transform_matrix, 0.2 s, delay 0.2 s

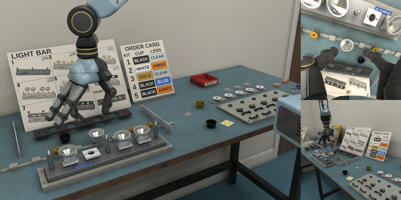R 551 580 926, -1 3 -100, -37 93 3, 64, tips 0 -45 176, 30 125 157, 0 42 178, -30 124 158. Base. Camera -289 663 1308, 88 -28 -39, -32 -95 -4
matrix: -0.930 -0.368 -0.007 0.551 -0.368 0.929 0.035 0.580 -0.006 0.035 -0.999 0.926; gripper: 0.064; thumb: 0.000 -0.045 0.176; index: 0.030 0.125 0.157; middle: 0.000 0.042 0.178; ring: -0.030 0.124 0.158
base: 0.000 0.000 0.000

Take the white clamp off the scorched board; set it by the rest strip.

matrix: -0.381 -0.924 -0.026 0.492 -0.925 0.381 0.017 0.597 -0.006 0.030 -1.000 0.931; thumb: 0.000 -0.046 0.176; ring: -0.030 0.124 0.157
